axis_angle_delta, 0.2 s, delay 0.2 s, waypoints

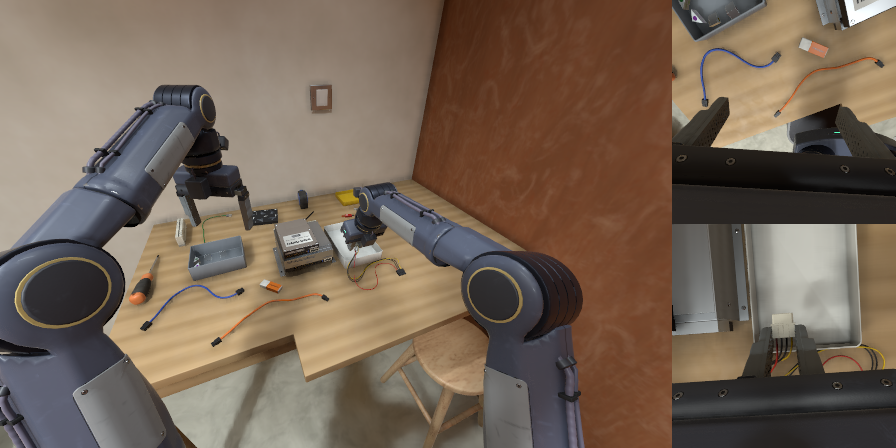R 636 25 74, 38 21 -90, 48 -87 0, 22. L 468 311 243, 0 0 -100, 0 -100 0, 110. Base. Camera 61 11 532, 82 10 -56, 12 -99 0

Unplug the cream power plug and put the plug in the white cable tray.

right position: 5.2 0.0 -1.1; rotation: -0.51 0.86 0.02 3.4; gripper: 0.0
left position: 0.0 0.1 0.0
base: 0.0 0.0 0.0
